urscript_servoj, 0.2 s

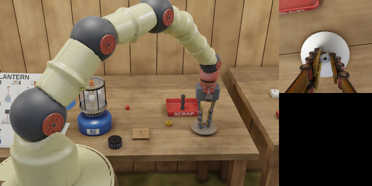R joints 42 52 23 58 0 46 -40, 585 -491 37, 1 0 -100, -4 -100 0, 19. Torso joints 247. Base. Camera -600 -268 825, 88 4 -48, 4 -100 -1
servoj([0.7260, 0.9079, 0.3996, 1.0207, 0.0026, 0.8000, -0.6898])
rq_move(218)
set_torso([0.247])
set_base([0.000, 0.000, 0.0000])

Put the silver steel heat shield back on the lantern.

servoj([0.7230, 0.8355, 0.3896, 1.0575, 0.0025, 0.8485, -0.6866])
rq_move(234)
